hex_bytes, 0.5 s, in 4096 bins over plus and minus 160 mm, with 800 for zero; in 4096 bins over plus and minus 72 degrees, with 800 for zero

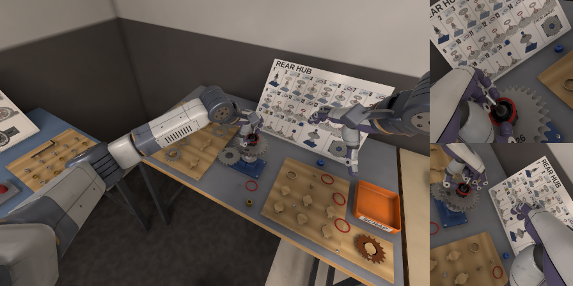R 268 340 321, 0 100 0, -15 0 99, 96, tips 15 -36 107, 21 130 106, 4 130 108, -12 131 104, -30 124 84. L 128 463 477, 23 97 -6, -67 11 -73, 23, tips 17 -20 107, 17 -72 108, 6 -45 65, -10 -42 58, -21 -41 53. Base. Head 13 45. Camera 597, 0 71 70, 100 0 0

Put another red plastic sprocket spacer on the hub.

80080080080080080000080080080080080080080080080080080080080080080080180E82A7608027DFEA780080080080D8057F58008007EF800800800800800800800800800800800
